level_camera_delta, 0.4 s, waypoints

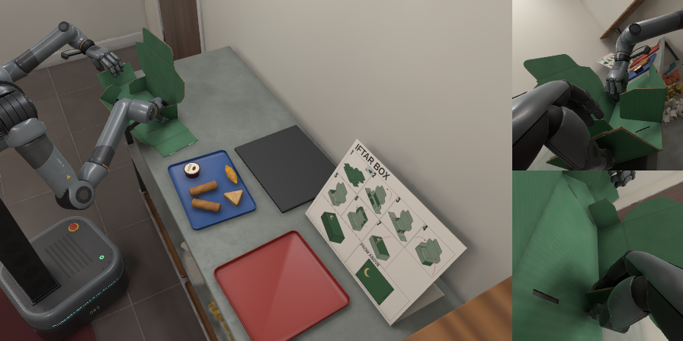R -350 1108 1318, 39 87 29, -30 -18 94, 0, tips 13 40 121, 24 53 122, 6 57 123, -14 60 121. L -586 1047 1522, 49 82 -31, -69 58 44, 46, tips 17 -15 124, 26 -77 124, 6 -77 125, -15 -77 121. Base. Camera 1128, 0 73 69, 100 0 0

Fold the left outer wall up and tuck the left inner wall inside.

R497514498498500502500t505511496i500495498m500499500r500497499 L538458464504513506497t500497500i500500500m500500500r500500500 B500500500
